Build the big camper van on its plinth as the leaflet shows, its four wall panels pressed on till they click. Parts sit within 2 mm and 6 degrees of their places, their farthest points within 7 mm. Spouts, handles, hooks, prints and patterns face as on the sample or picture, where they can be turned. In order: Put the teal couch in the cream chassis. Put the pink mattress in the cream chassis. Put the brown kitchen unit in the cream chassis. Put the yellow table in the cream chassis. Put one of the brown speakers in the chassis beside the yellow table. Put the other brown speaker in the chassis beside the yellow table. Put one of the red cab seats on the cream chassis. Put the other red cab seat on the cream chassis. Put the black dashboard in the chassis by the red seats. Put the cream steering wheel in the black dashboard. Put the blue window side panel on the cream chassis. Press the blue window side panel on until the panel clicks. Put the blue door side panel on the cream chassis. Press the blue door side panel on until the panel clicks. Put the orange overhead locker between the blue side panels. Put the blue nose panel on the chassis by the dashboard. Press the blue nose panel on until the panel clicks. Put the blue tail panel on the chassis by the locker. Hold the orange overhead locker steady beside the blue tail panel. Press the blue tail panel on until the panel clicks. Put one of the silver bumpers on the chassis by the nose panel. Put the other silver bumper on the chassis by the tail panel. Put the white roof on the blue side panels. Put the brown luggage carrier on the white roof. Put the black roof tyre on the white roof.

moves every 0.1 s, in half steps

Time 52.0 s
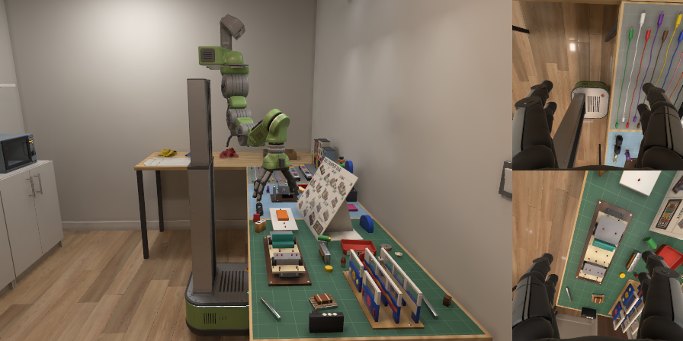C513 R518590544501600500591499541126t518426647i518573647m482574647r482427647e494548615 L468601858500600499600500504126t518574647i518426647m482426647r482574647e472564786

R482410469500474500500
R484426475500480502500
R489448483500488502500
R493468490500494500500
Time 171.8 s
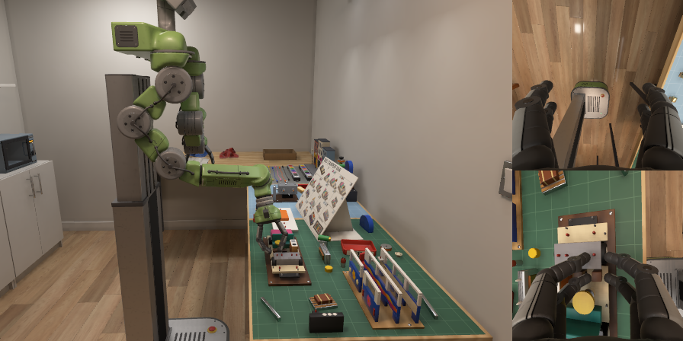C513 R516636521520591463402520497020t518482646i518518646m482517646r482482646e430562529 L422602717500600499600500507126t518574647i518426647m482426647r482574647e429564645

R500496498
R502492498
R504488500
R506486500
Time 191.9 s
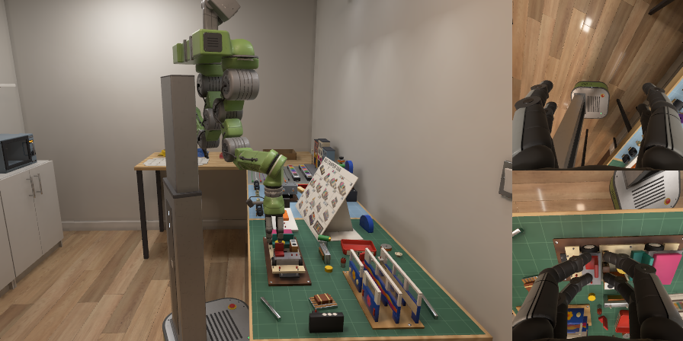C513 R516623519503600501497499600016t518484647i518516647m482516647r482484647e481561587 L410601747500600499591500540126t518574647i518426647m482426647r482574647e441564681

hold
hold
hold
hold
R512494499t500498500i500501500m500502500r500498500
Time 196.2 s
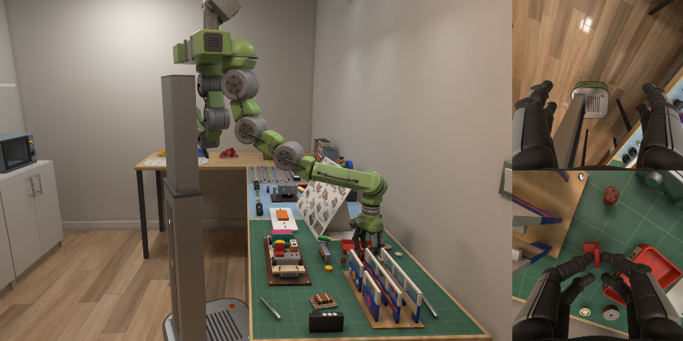C513 R599643530500600500448500586007t518488647i518511647m482512647r482489647e530561558 L410601747500600499591500540126t518574647i518426647m482426647r482574647e441564681

Rt500503500i500497500m500494500r500506500
Rt500500499i500499499m500494500r500506500
Rt500504498i500493497m500496498r500504498
Rt500508497i500488495m500492496r500508496
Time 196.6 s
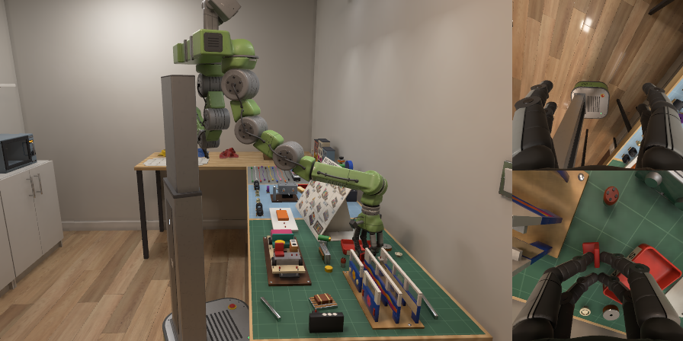C513 R599643530500600500448500586005t518489647i518510647m482507647r482494647e530561558 L410601747500600499591500540126t518574647i518426647m482426647r482574647e441564681

R498498500t500509497i500487495m500491495r500509495
hold
hold
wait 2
R498480500
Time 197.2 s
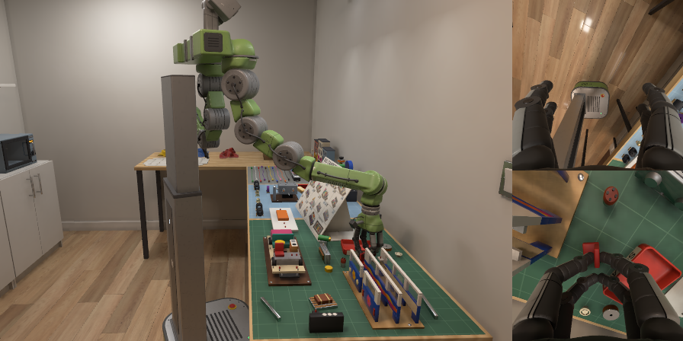C513 R599643530500600500448500586003t518490647i518509647m482506646r482494646e530561558 L410601747500600499591500540126t518574647i518426647m482426647r482574647e441564681

R494458498500502500500
R478430495500510500500
R453416493500516502500
R423428489498522502500
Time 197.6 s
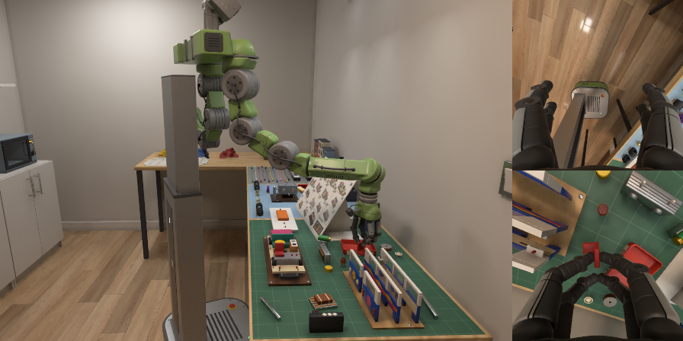C513 R595630529500600500454500589003t518490647i518509647m482506646r482494646e524561560 L410601747500600499591500540126t518574647i518426647m482426647r482574647e441564681

R397454484498526502500e419506519
R383476481500528502500e413506523 Le500498500
R379486479500530504500
R379492481500530504500
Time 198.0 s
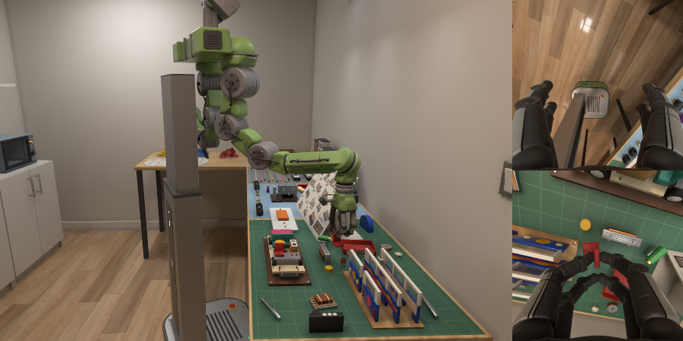C513 R571623525500600499473501596003t518490647i518509647m482506646r482494646e505563565 L410601747500600499591500540126t518574647i518426647m482426647r482574647e441564681

R381490479500528504500
R381492479500526504500
R385496481500524504500
R407508486500518504500
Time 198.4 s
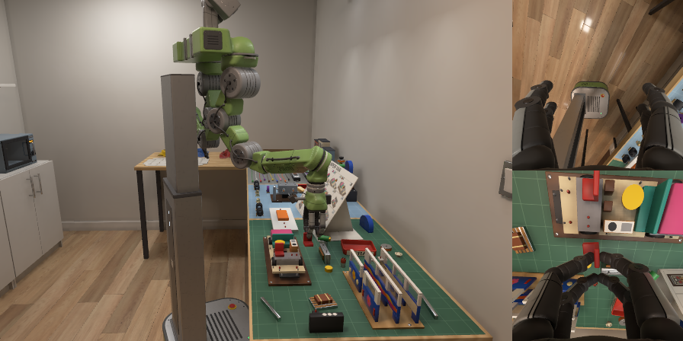C513 R546621521499600499492500600003t518490647i518509647m482506646r482494646e490564573 L410601747500600499591500540126t518574647i518426647m482426647r482574647e441564681

R435522490500512502500
R466528494
R490524497
R500514498
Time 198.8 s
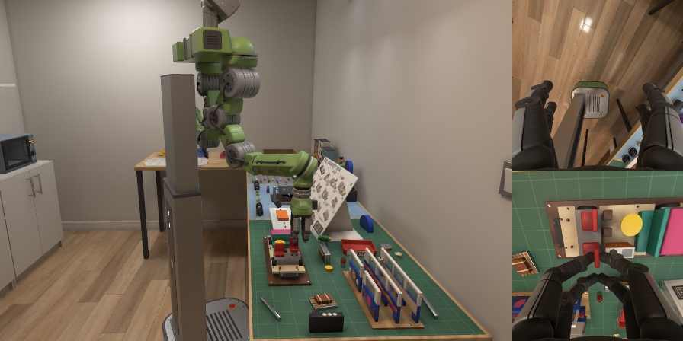C513 R537626520498600500497500600003t518490647i518509647m482506646r482494646e486565576 L410601747500600499591500540126t518574647i518426647m482426647r482574647e441564681

hold
hold
hold
hold
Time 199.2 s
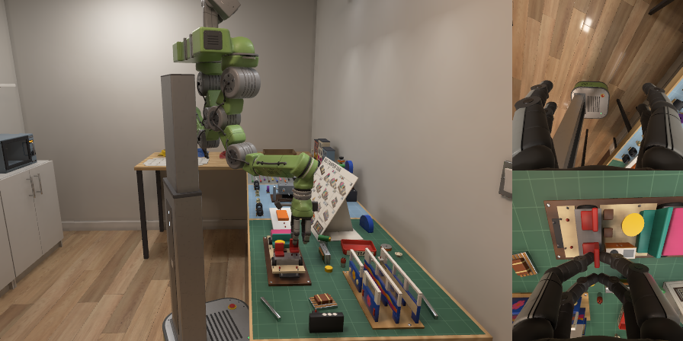C513 R538626520498600500497500600003t518490647i518509647m482506646r482494646e486565576 L410601747500600499591500540126t518574647i518426647m482426647r482574647e441564681

hold
hold
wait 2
R500506498
R498510498
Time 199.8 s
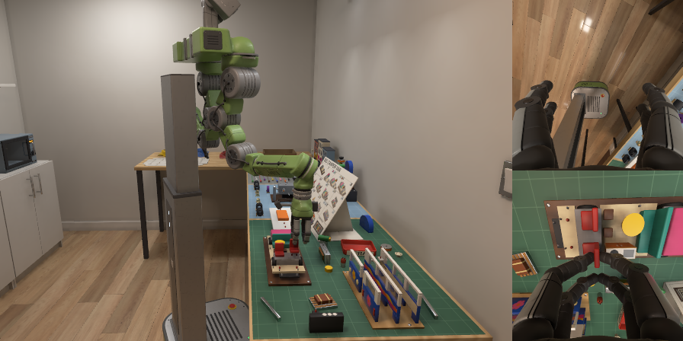C513 R538627520498600499497500600003t518490647i518509647m482506646r482494646e487565576 L410601747500600499591500540126t518574647i518426647m482426647r482574647e441564681

R498512498498502500500
R500512500
R500512500
R500512500
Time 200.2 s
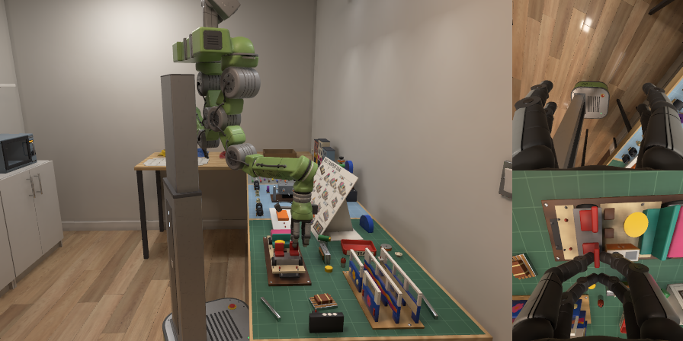C513 R538629520498600499498501600003t518490647i518509647m482506646r482494646e486566576 L410601747500600499591500540126t518574647i518426647m482426647r482574647e441564681

hold
R498504500
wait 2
Rt500506497i500491496m500494497r500506497
Rt500502499i500497499m500498499r500502499
Rt500499500i500501500m500501500r500499500
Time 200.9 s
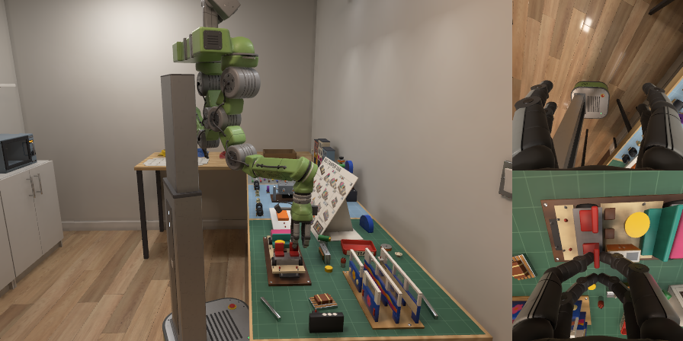C513 R537630520498600498498502600004t518489647i518509647m482507646r482494646e486566576 L410602747500600499591500540126t518574647i518426647m482426647r482574647e441564681

Rt500499500i500501500m500501500r500499500
Rt500498500i500502500m500502500r500498500
Rt500498500i500502500m500502500r500498500
R500500500500500498500t500494500i500506500m500507500r500493500
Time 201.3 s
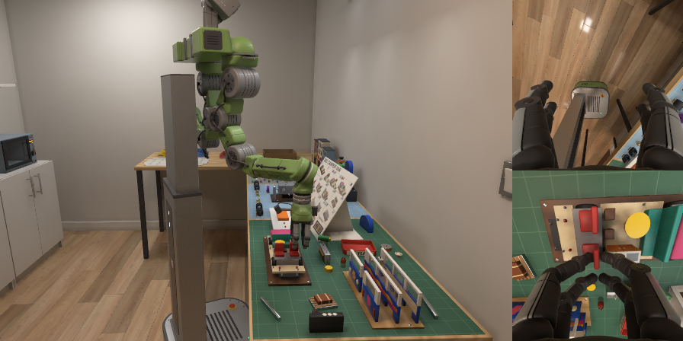C513 R537630520498600499498501600009t518487647i518512647m482509646r482491646e486566576 L410601747500600499591500540126t518574647i518426647m482426647r482574647e441564681

Rt500496500m500507500r500492500
hold
Ri500501499
Rm500502500
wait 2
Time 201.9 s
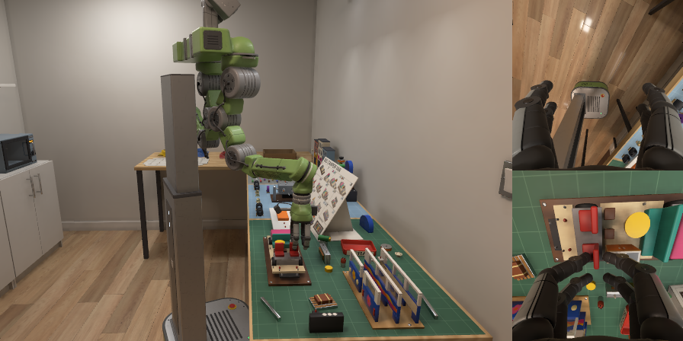C513 R537630520498600498498501600017t518483647i518516646m482516646r482484646e486566577 L410601747500600499591500540126t518574647i518426647m482426647r482574647e441564681

R500484498
R500468498t500501499
R500464500
R500470500
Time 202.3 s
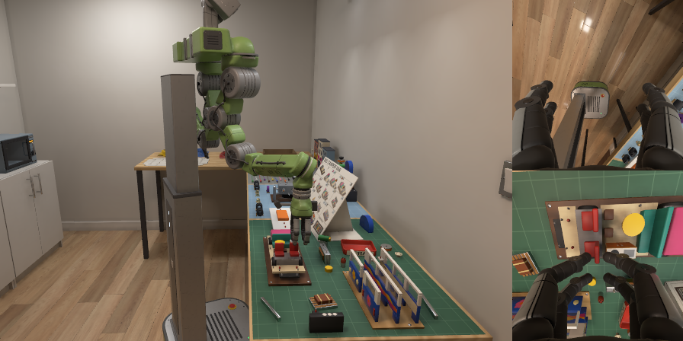C513 R537625520499600498498502600016t518484646i518516646m482516646r482484646e486565577 L410601747500600499591500540126t518574647i518426647m482426647r482574647e441564681

R500484500
hold
hold
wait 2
R500492500t500493500i500507500m500506500r500493500
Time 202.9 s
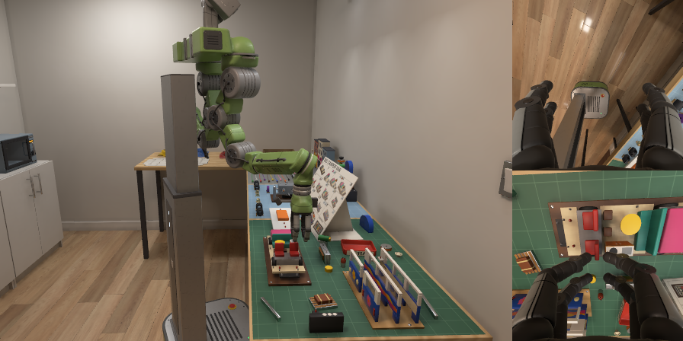C513 R537623520498600498498501600016t518484646i518516646m482516646r482484646e486564577 L410601747500600499591500540126t518574647i518426647m482426647r482574647e441564681

R500486500t500488500i500512500m500512500r500488500
R500488498t500484500i500517500m500516500r500483500
Rt500483500i500518500m500518500r500482500
Rt500485500i500516500m500516500r500485500
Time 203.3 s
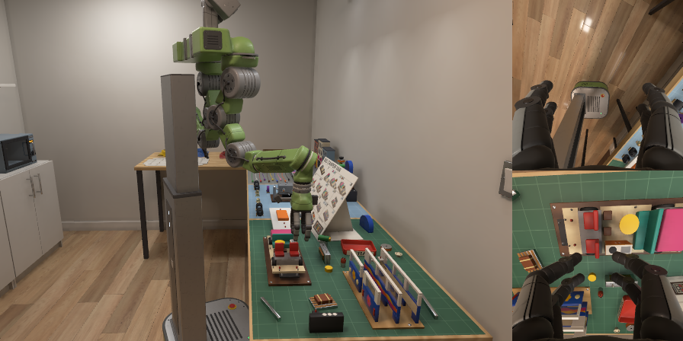C513 R537621520499600498498502600048t518467646i518532646m482532646r482468647e486564576 L410601747500600499591500540126t518574647i518426647m482426647r482574647e441564681

Ri500510500m500510500r500490500
hold
B501499500
B504491501
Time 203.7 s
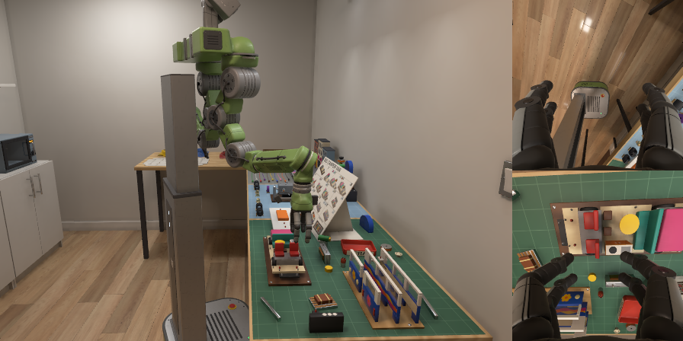C513 R538621520498600498498501600067t518458646i518541646m482541646r482459647e486564576 L410601747500600499591500540126t518574647i518426647m482426647r482574647e441564681

B509478503
B515464505
B518457505
B518458505
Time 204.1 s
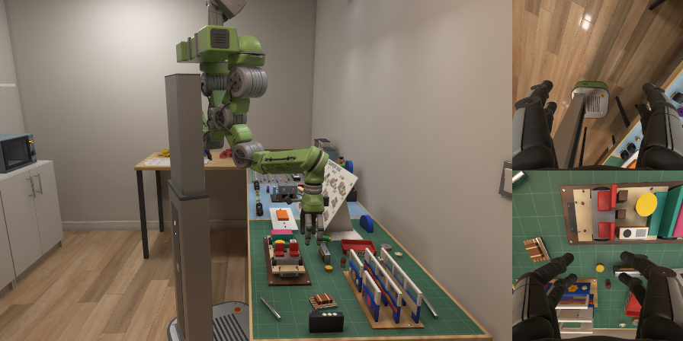C513 R548620511499600498497502600067t518458646i518541646m482541646r482458647e497564566 L418602737501600499591500542126t518574647i518426647m482426647r482574647e451564671

B514467504
B508481502
hold
hold
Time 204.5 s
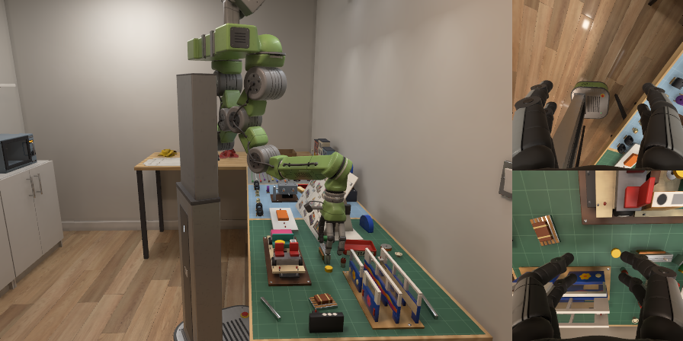C513 R559622503498600499496501600068t518458646i518541646m482541646r482458647e504564560 L427600727499600500591500542126t518574647i518426647m482426647r482574647e457564665

hold
hold
hold
hold
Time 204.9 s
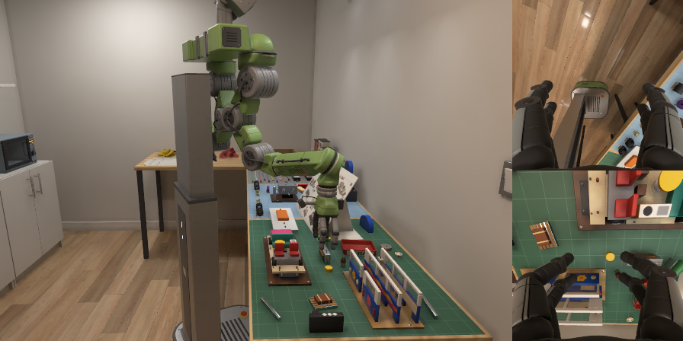C513 R556620506499600498496502600068t518458646i518541646m482541646r482458647e504564560 L424602730501600499591500542126t518574647i518426647m482426647r482574647e457564665

hold
hold
hold
R494496502
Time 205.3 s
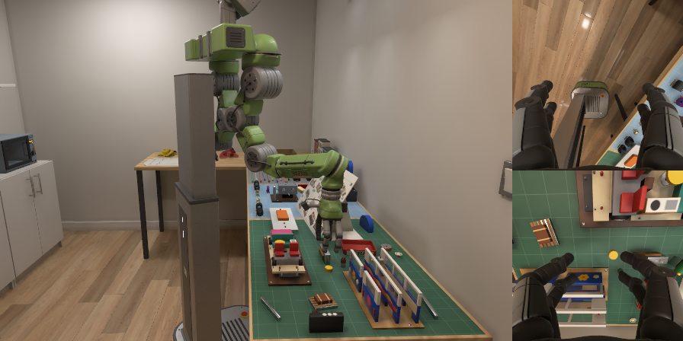C513 R557621504498600499496501600068t518458646i518541646m482541646r482458647e505564560 L426601729500600500591500542126t518574647i518426647m482426647r482574647e457564664

R495496484
R496498460
R494498426
R490498398
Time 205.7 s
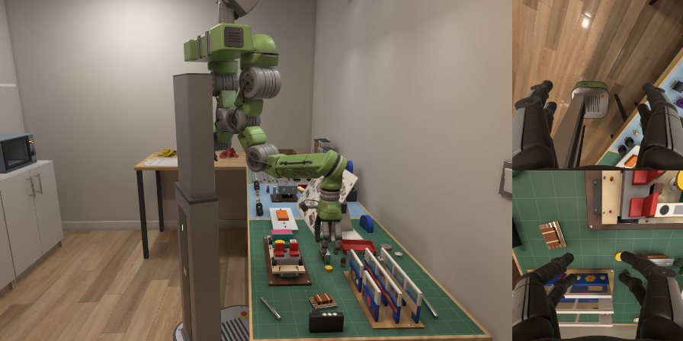C513 R556620496499600499496501600068t518458646i518541646m482541646r482458647e508563556 L425602730500600499591500542126t518574647i518426647m482426647r482574647e457564665

R487496387500498498500
R485494385
R483492385
R483492385500500500500
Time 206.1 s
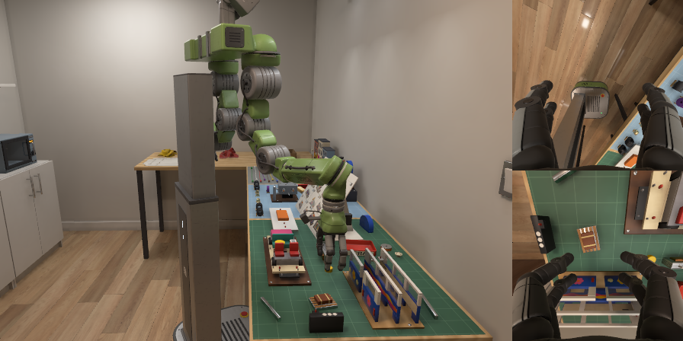C513 R553619472500600500495500600068t518458646i518541646m482541646r482458647e516561539 L425601729500600499591500542126t518574647i518426647m482426647r482574647e457564665

R485492383
R487492385
R488496397498498498500
R489502415
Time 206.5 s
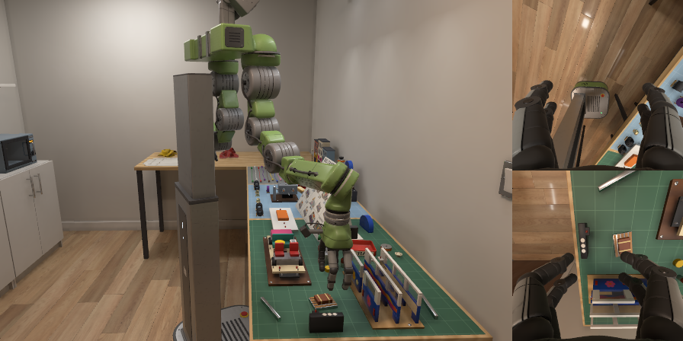C513 R550618448500600501495499600068t518458646i518541646m482541646r482458647e521555519 L425601729500600499591500542126t518574647i518426647m482426647r482574647e457564665

R493512450
R497518482
R500512500
hold
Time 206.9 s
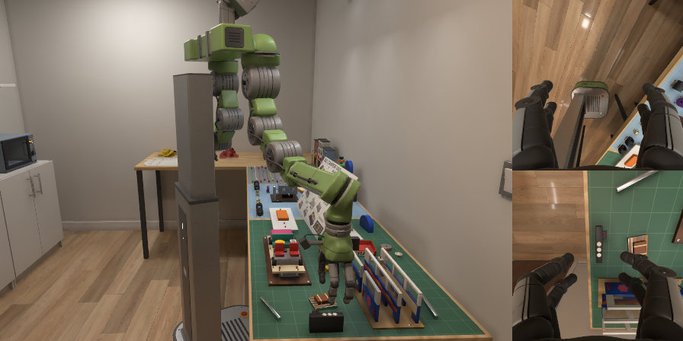C513 R549621441500600500494500600068t518458646i518541646m482541646r482458647e522553513 L425601729500600500591500542126t518574647i518426647m482426647r482574647e457564665

hold
R500500502
R500502502
R500512502
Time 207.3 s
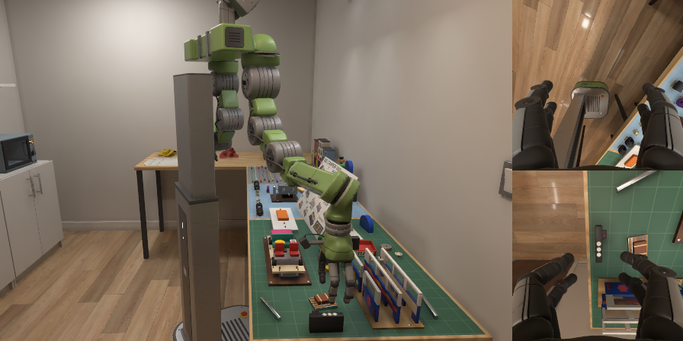C513 R549622441500600500494500600068t518458646i518541646m482541646r482458647e522554513 L425601729500600499591500542126t518574647i518426647m482426647r482574647e457564664

R498528502
R496550504500502500500
R496566506
R496568504
